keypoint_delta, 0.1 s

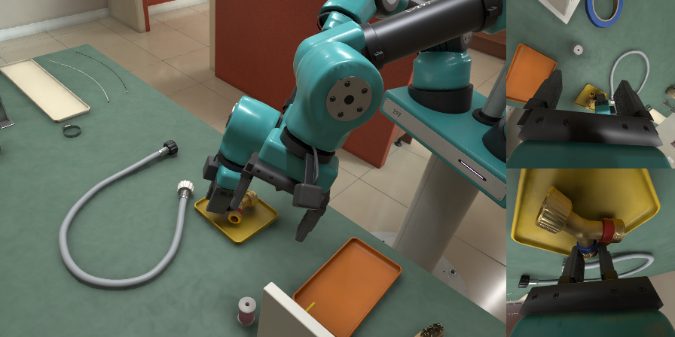R -37 580 587, -31 94 -10, 11 -7 -99, 25. L 50 394 383, -32 93 -17, -92 -26 30, 85. Camera 617, 4 64 77, 100 -6 0

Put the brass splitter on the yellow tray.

R501505500503498476497502526 L500500500
